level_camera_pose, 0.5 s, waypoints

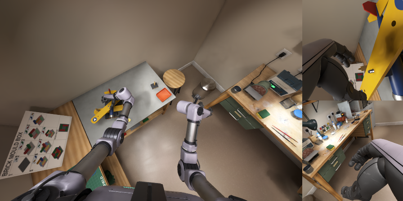R 371 659 212, 51 64 57, 71 5 -70, 46, tips 15 16 124, 23 77 126, 5 78 125, -14 78 122, -34 78 109. L -363 790 271, -51 63 -58, 76 1 -65, 70, tips 15 -4 124, 25 -92 126, 5 -86 125, -11 -40 62, -27 -39 55. Base. Camera 984, 0 93 36, 100 0 0
R593665303551564557571505430046t500500500i500500500m500500500r500500500l500500500 L409697318449563442576501435070t500500500i500500500m500500500r500500500l500500500 B500500500

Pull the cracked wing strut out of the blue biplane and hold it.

R596668302561564548558505419046i500501500m500501500l500501500 L420683319453572449535462414070t501500500i500503500m500496500r500500504l500501504
